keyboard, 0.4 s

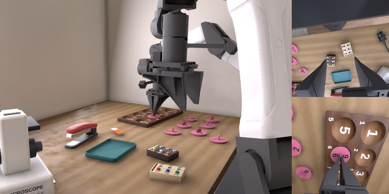R 35 279 1093, 2 100 0, -81 2 58, 2. L 103 133 621, -1 100 0, -51 -1 -86, 75. Camera 312, 0 19 98, 100 -1 0

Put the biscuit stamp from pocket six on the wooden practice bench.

R> r27 s2 x2
